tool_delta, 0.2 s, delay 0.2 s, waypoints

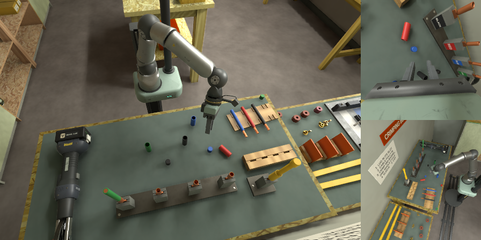R 131 716 398, -7 84 -53, -36 -52 -77, 31. Base. Camera 1938, 1 85 53, 100 -1 0

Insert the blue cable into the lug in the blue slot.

R530440492507506533500 B500501500
